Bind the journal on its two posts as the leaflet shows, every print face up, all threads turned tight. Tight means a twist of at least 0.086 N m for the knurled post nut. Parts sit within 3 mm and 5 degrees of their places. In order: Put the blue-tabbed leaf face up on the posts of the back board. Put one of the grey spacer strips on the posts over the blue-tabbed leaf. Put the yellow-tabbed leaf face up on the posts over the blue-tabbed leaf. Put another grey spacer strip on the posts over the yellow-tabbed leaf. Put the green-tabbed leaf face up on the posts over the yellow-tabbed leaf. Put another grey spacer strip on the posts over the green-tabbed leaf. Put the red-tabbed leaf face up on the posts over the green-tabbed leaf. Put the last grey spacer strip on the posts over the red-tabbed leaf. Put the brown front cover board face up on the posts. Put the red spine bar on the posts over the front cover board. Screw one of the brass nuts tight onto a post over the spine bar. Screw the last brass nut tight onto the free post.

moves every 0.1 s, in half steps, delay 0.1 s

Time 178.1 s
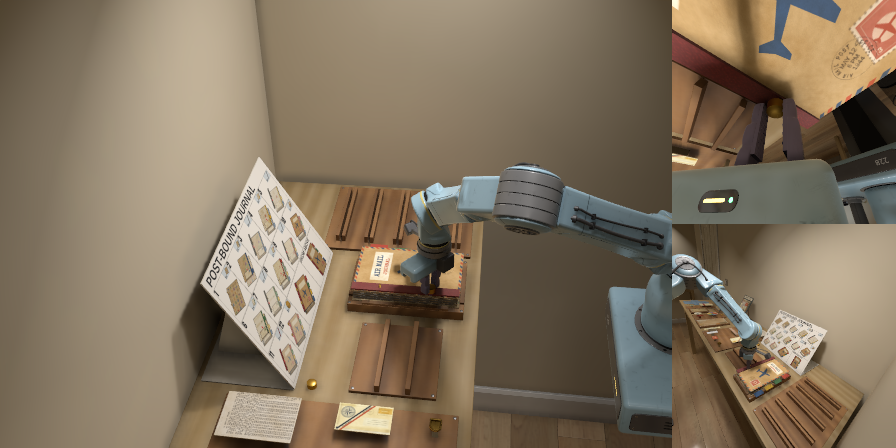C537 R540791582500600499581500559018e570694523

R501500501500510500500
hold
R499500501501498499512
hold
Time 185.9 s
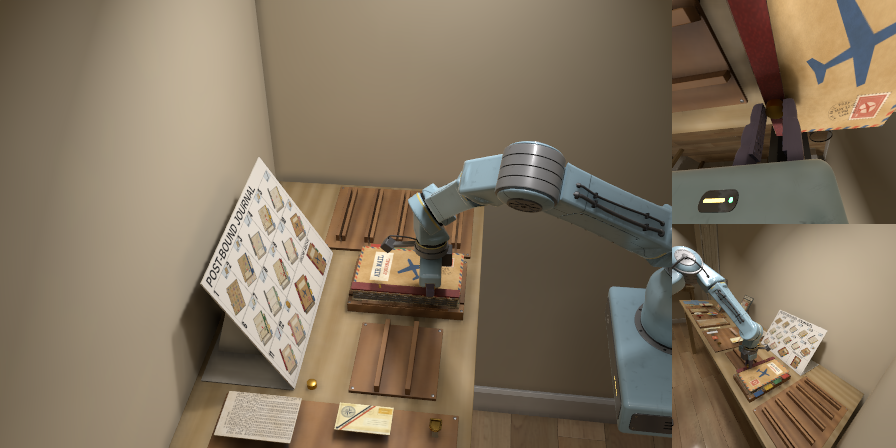C537 R539792583500600500532500595019e571691527

R507500496501616499500
R506500497500584500500
R501502499500536500500
hold
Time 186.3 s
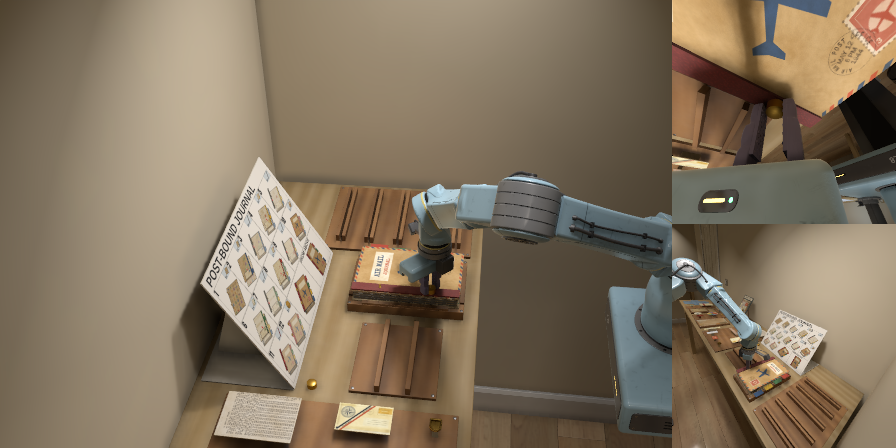C537 R540792582500600500584500554019e569698520

hold
R500502500500500500511
hold
hold
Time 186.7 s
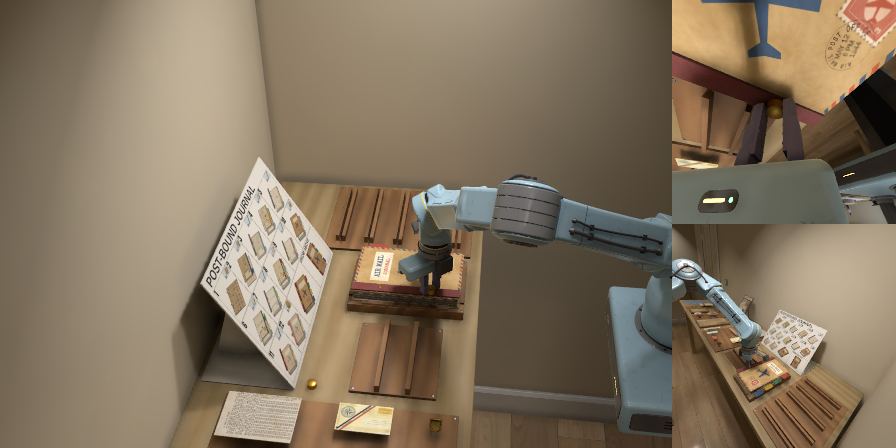C537 R540792582500600500586500551019e569698520

R500500500
R500496500
R503486500
R497476497500490500500
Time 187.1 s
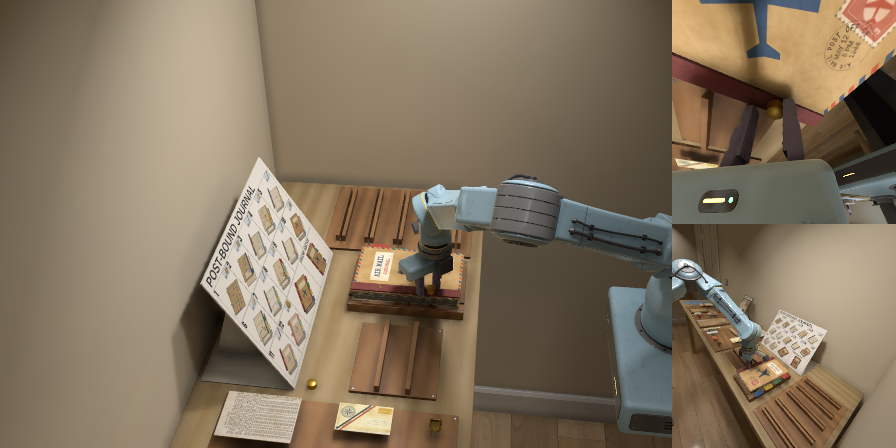C537 R540792582500600500586500551030e569698520

R475478483500456500500
R449484466500424500500
R432492454500400500500
R425498450500390500500
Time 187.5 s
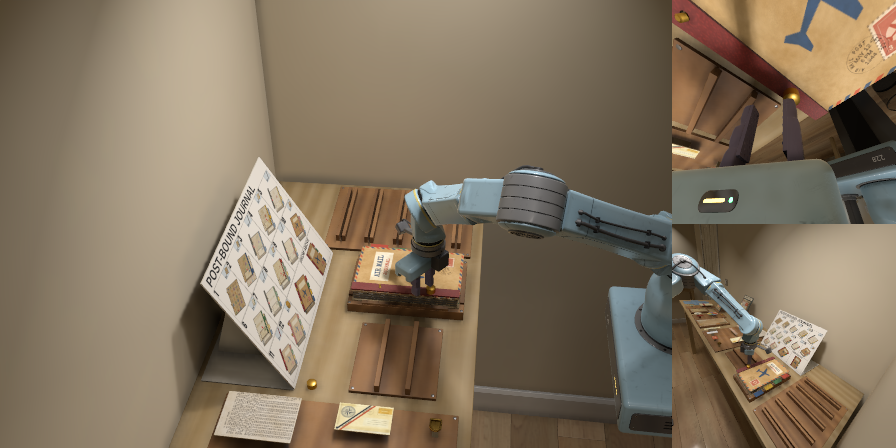C537 R535788578500600500566500575030e572693520

R421500446500386500500
R422500442500388500500
R421500440499386501500
R423500439499386501500
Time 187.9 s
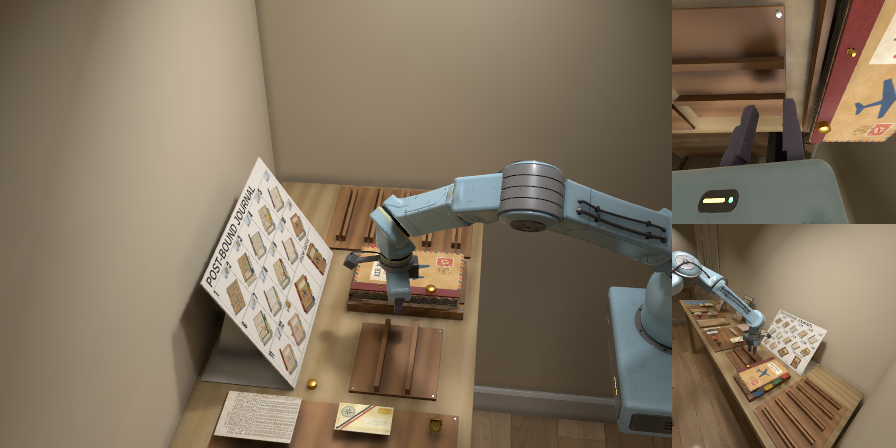C537 R518787567501600500486500599030e571693524

R423500439499386501500
R424502435500386500500
R427504435500386500500
R428508433499386501500
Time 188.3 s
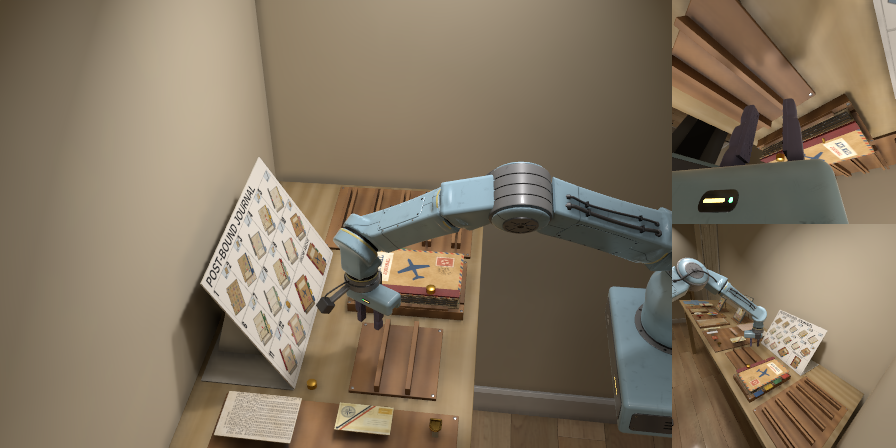C537 R501787553500600500415500553030e568697528

R430514435499386501500
R434522436499390501500
R441526443499400501500
R449526452499412501500
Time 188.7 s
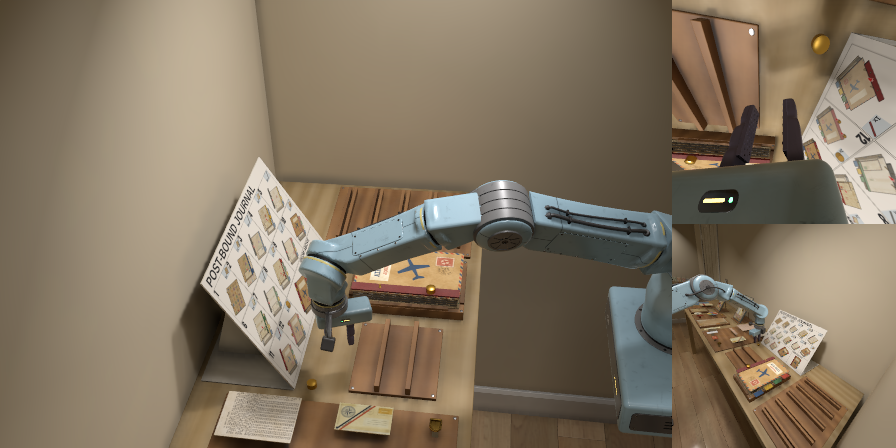C537 R486790539500600500405500470030e561710532

R458524457499424501500
R468520467501442501500
R475516474501456501500
R485510484499472501500
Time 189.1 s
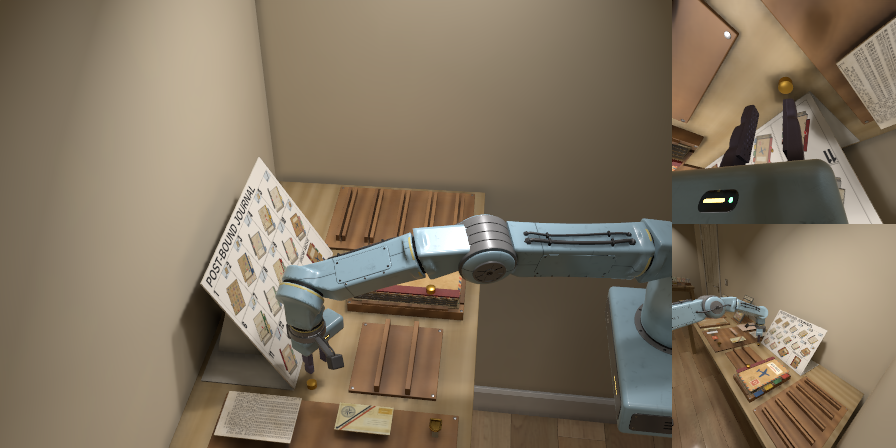C537 R476796529501600501439501421030e555733533

hold
hold
hold
R500512500
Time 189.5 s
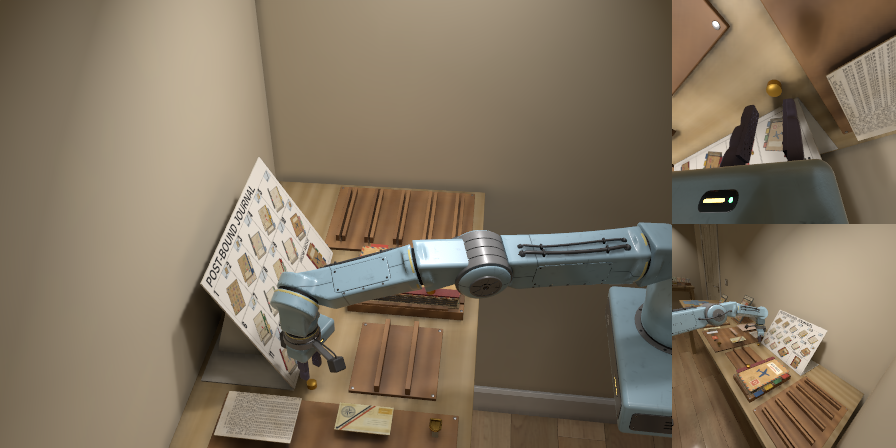C537 R474797528500600500446500416030e555736533

R500524500
R500536503
R500540503
R500532503
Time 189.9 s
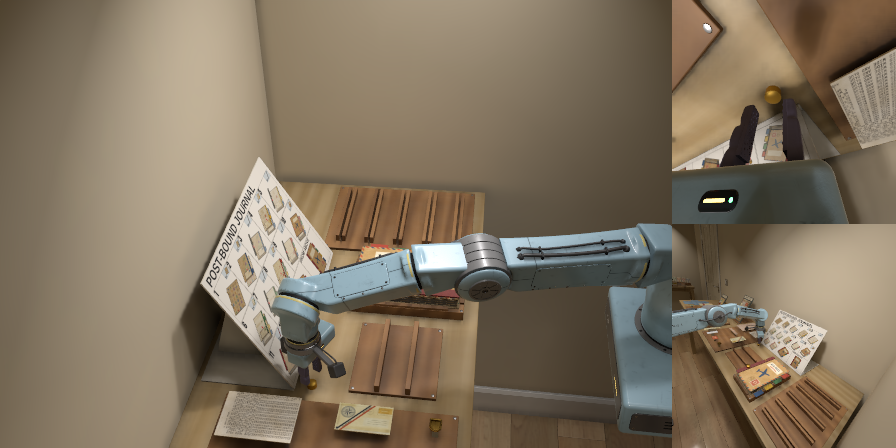C537 R474801528500600500446500416030e555738534

R500520500
R500510500
hold
hold
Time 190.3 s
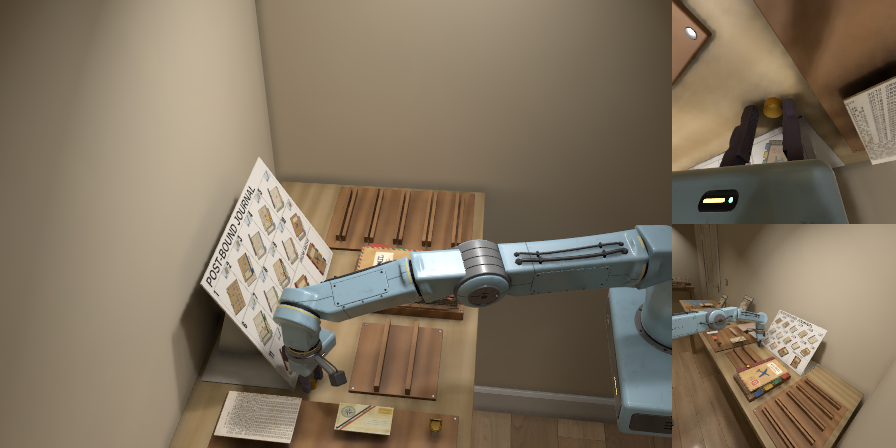C537 R474807528500600500446500416030e554742534

R500498500501500501470
hold
hold
hold
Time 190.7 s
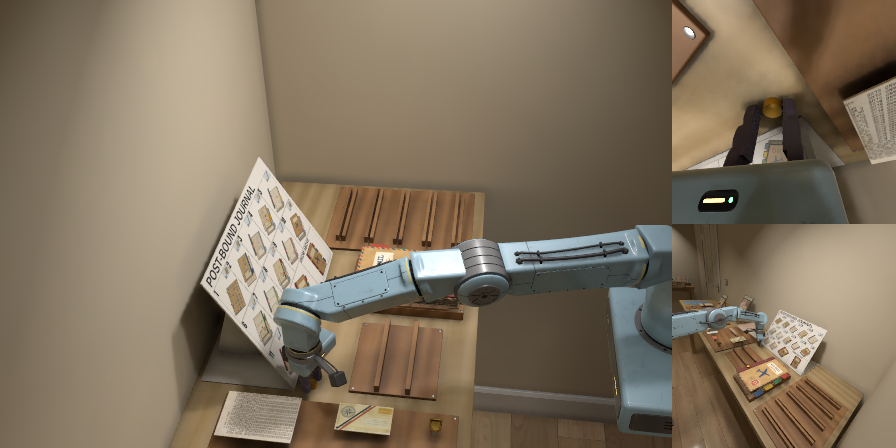C537 R474806528500600500446500416022e554741533

hold
R500502500
hold
hold
R503478503500494500500
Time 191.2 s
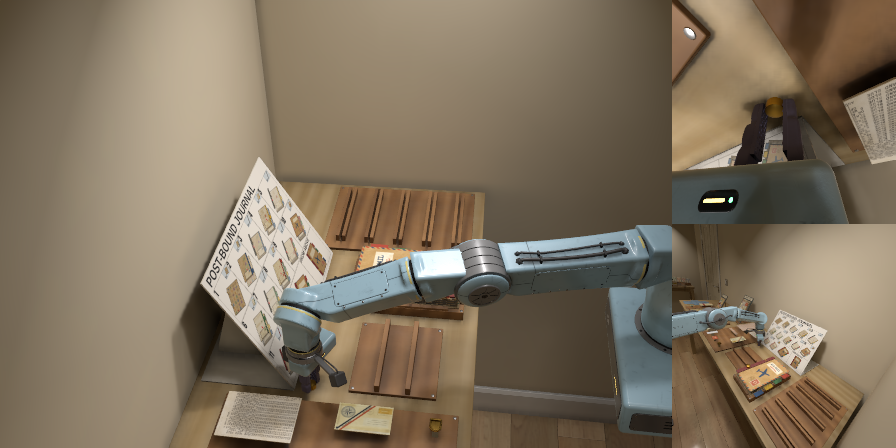C537 R474806528500600500446500416019e554741533

R507456507500484500500
R517444520500462500500
R528448531500442500500
R535450541500426500500
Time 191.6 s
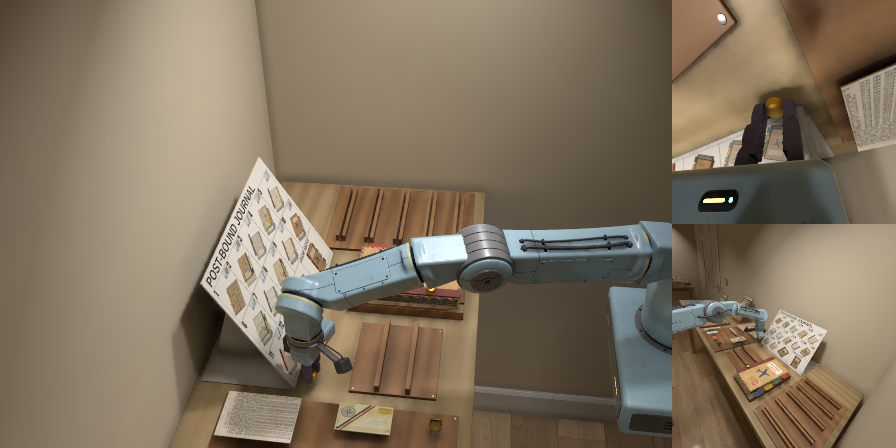C537 R476799530500600500459500409019e556730534

R542452548500408500500
R546462555500396500500
R551476560501392501500
R551488562501390501500
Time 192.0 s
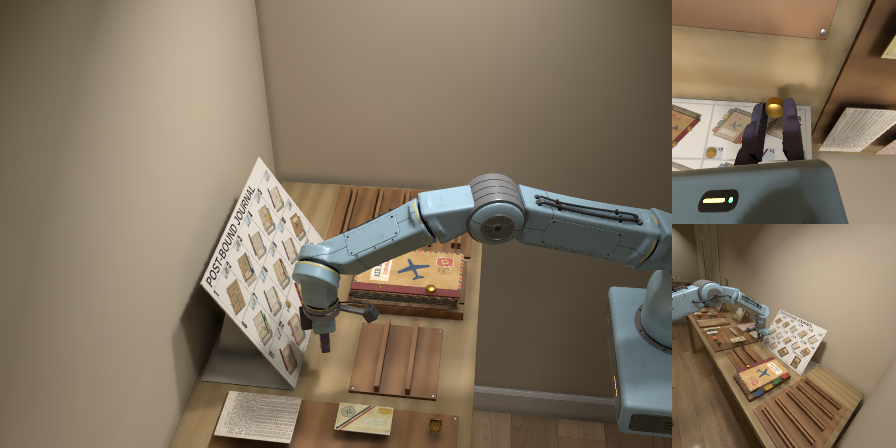C537 R485789541500600500524500403019e561709542

R549494564500390500500
R546496567500390500500
R545498565499392501500
R544500564499394501500
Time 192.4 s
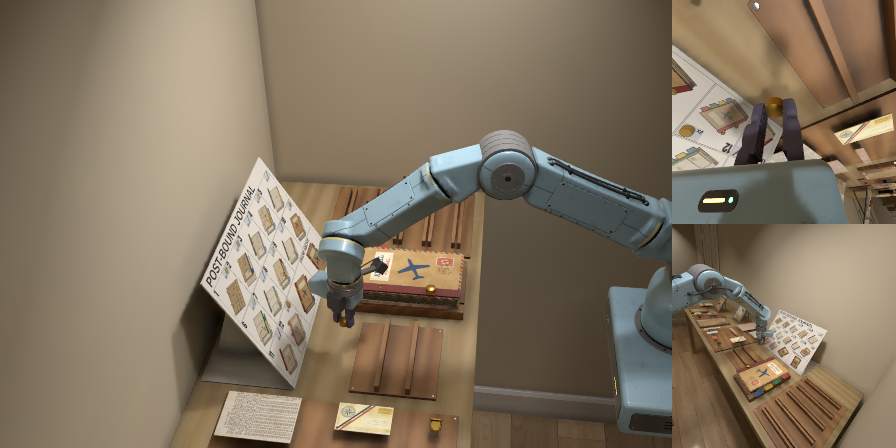C537 R496788555500600500588500453019e567697556

R541500564501398501500
R538500564501396501500
R536500562500396500500
R535502561500400500500
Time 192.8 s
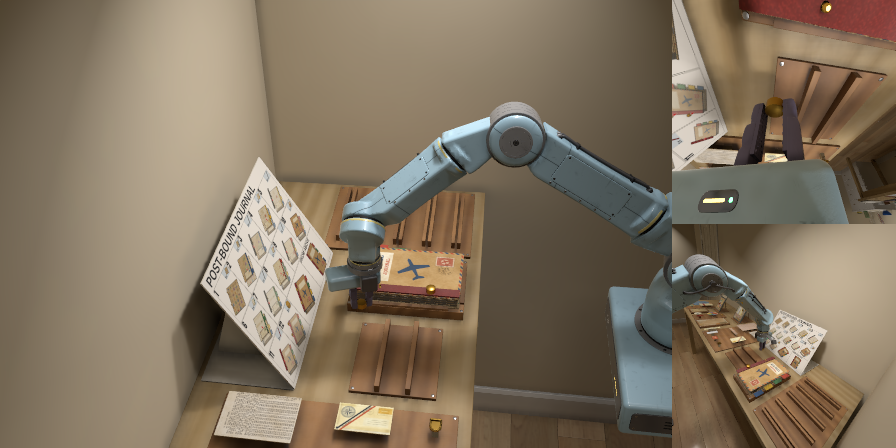C537 R505788569499600500595500531019e574692572

R535504561500396500500e535508586
R534504562500394500500e541526609
R527502555500412500500e538524589
R520500537500438500500e527520561
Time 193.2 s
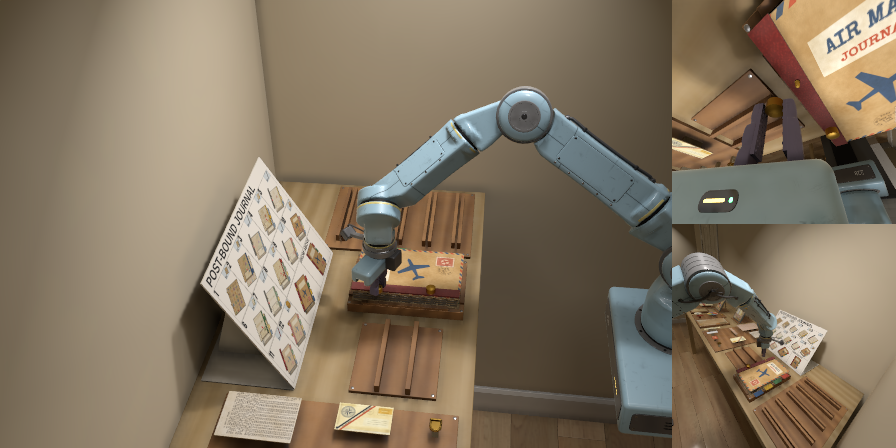C537 R513788582500600500545500589019e581694591

R510502516500466500500e515516535
R503502506500488500500
hold
hold
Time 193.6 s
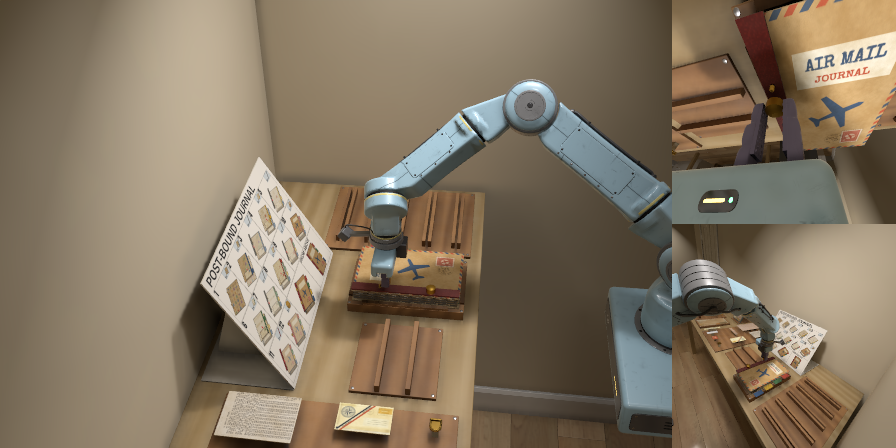C537 R516789587500600500517500599019e585697600

R496502501
R490502501e496514507
R487504501e494524514
R486506503e493524513
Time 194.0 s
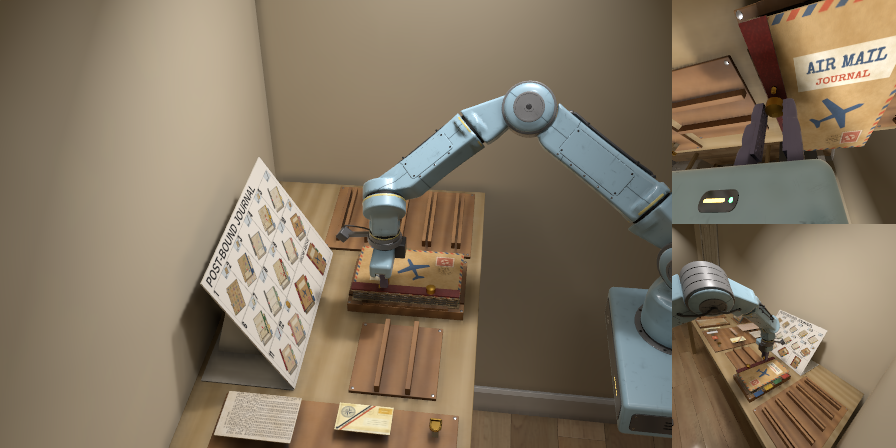C537 R515789587500600500516500599019e585698600

R490510501
R494512500
R499512499
R501512499499500499500
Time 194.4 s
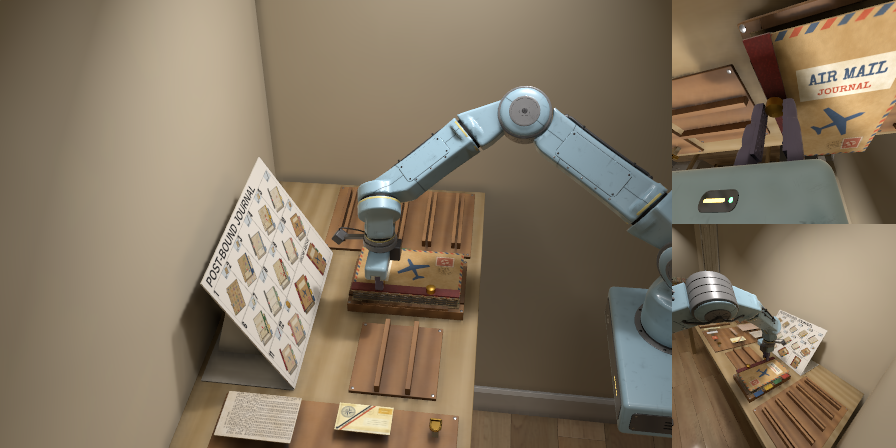C537 R513791588500600500517500599019e583702602

hold
R500506500
hold
hold
R503504497500542500500
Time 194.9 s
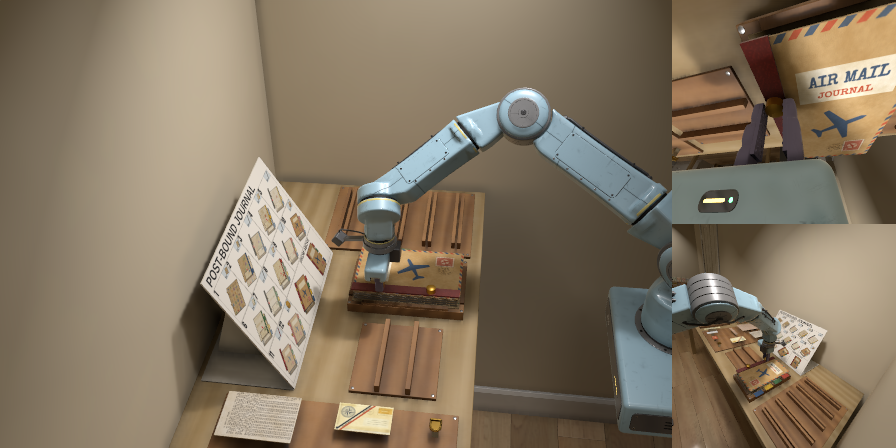C537 R513792588500600500517500599019e583703602

R506504497500582500500
R506504494499600499500e492468460
R507504493499604499500e485454433
R504502493501608499500e485462436
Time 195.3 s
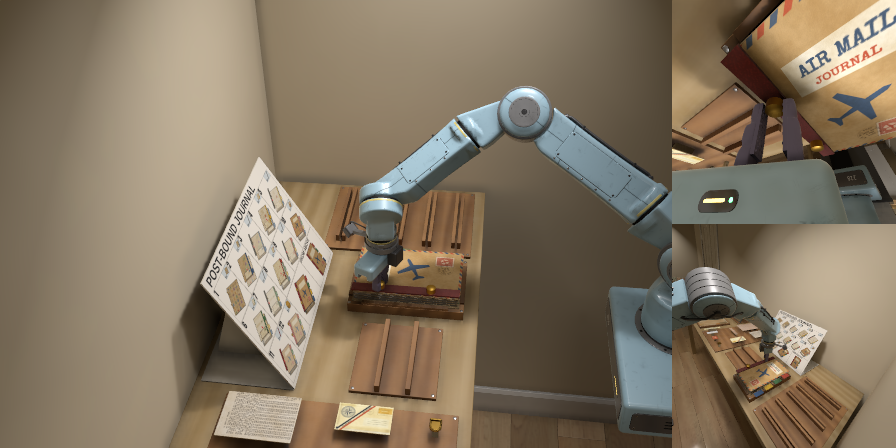C537 R514792587500600499561500579019e583699598

R503502492500608497500
R501502490500608497500
R500502492501610499500
R497502492501610499500
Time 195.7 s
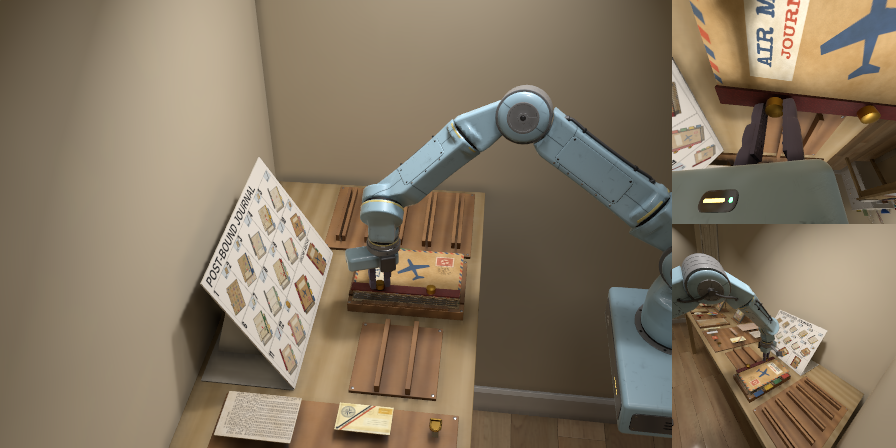C537 R514792585500600500600500509019e580692587

R496502493500612497500
R496502493499612499500
R494502494499616499500
R493502496500616497500
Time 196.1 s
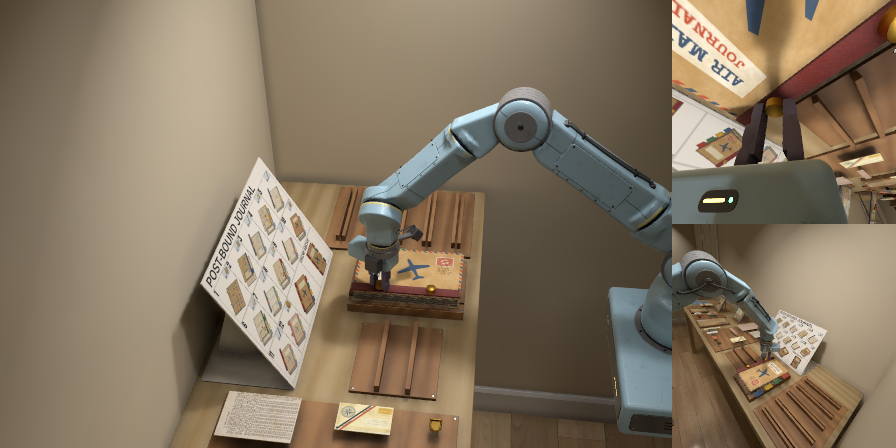C537 R514792584500600500573500431019e578690578

R492502497500616497500
R492502500500616497500
R493502501499618499500
R493502504499618499500
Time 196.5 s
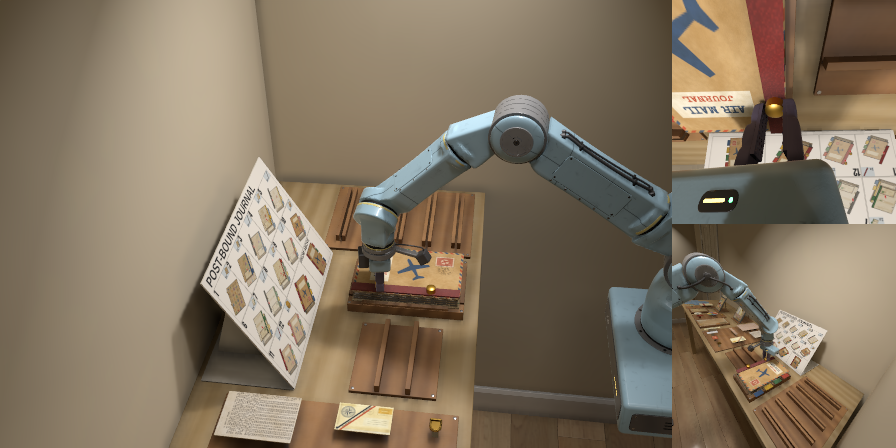C537 R512791583500600500493500400019e574690569

R494502506499618499500
R494502506499616499500
R496502507500618497500
R497502508500616497500
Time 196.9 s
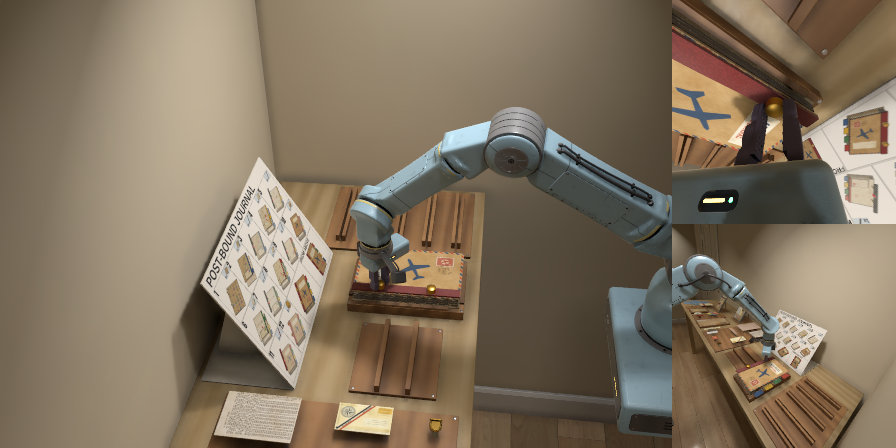C537 R510791584499600500417500444019e571692561

R500502508499616499500
R503502508500616500500
R504502507500618500500
R506502506499616499500
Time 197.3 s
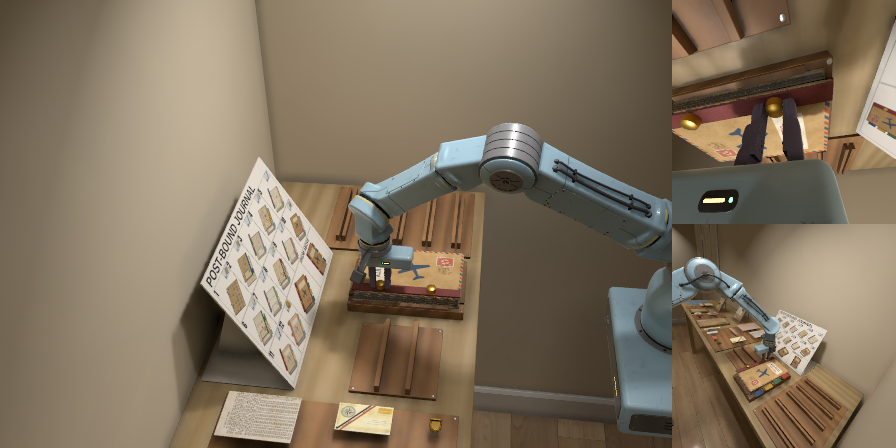C537 R510791586500600500408500540019e567695550

R507502504499616499500
R508502503499616499500
R510502501499616499500
R508502500499618499500
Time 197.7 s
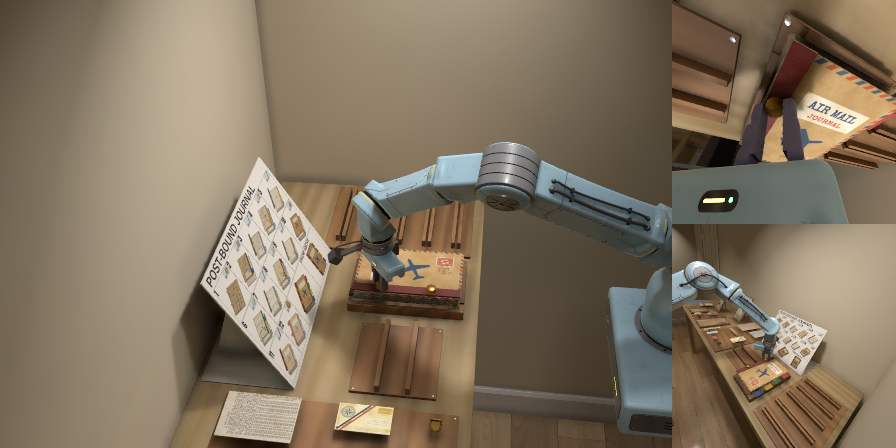C537 R512791587500600500473500596019e565699542

R508502497499616499500
R507502496501616499500
R507502493501616499500
R506502494500610500500
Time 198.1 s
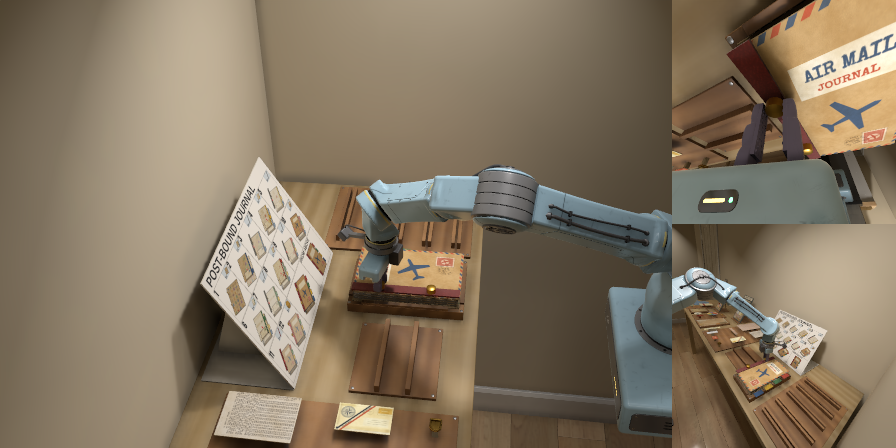C537 R513791587500600500548500587019e563704534

R504502496500568500500
hold
R500500500500502500500
hold
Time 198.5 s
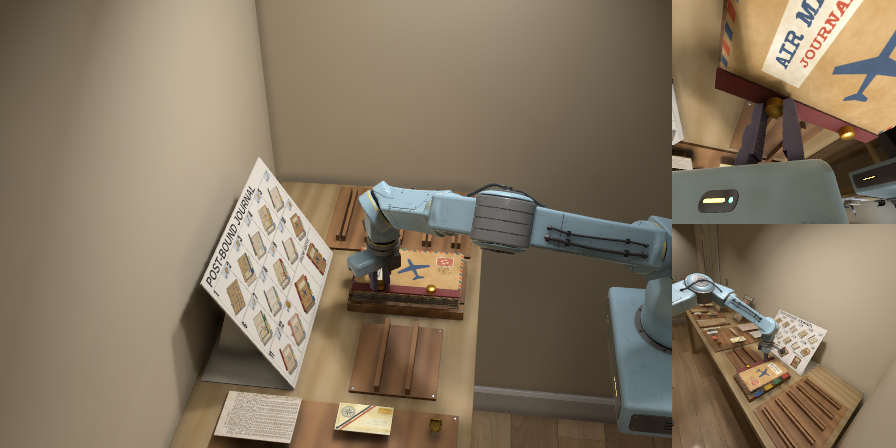C537 R514791586500600500586500551019e562709529

R500502500500500500511
hold
hold
hold
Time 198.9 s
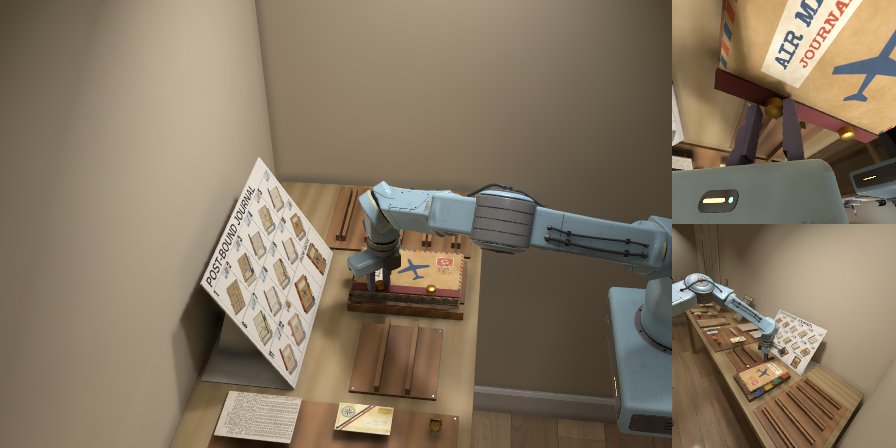C537 R514792586500600500586500551030e562709529

R499500501500492500500
R499500507500450500500
R497498511500406500500
R494498511500386500500
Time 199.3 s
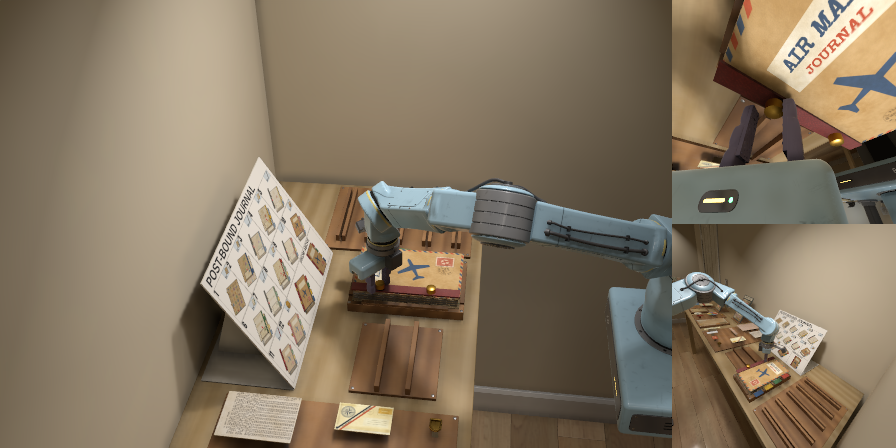C537 R514792587500600500570500571030e562707531

R490500507500382500500
R489500503500384500500
R486498500499384501500
R487500496499384501500
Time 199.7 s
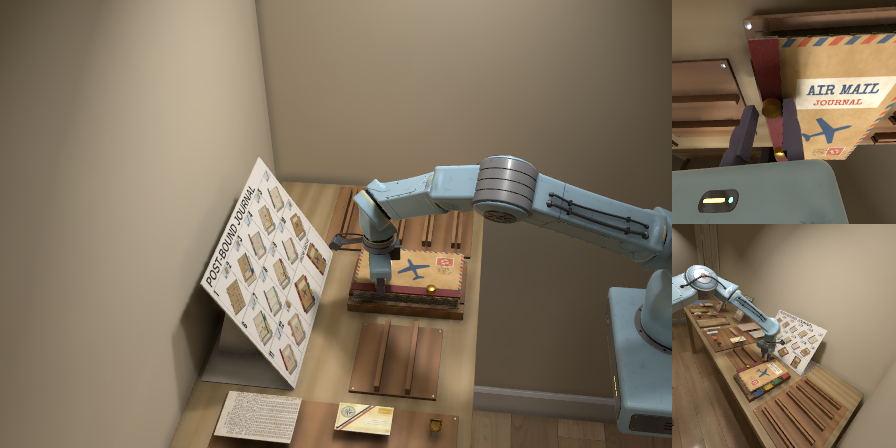C537 R512792588500600500488500599030e564701540

R489500494500382500500
R490500493500382500500
R490500490500384500500
R494500489500384500500
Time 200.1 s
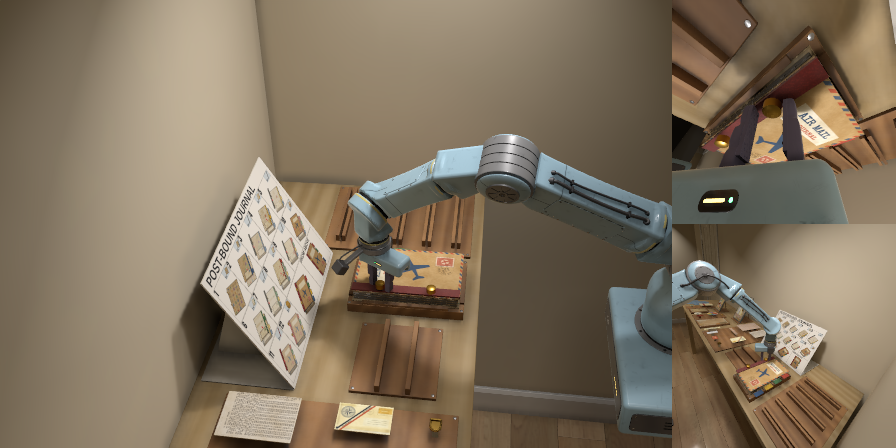C537 R510792587500600500415500553030e567697549

R497498486499382501500
R501500487499384501500
R503500486501384501500
R504500487501384501500
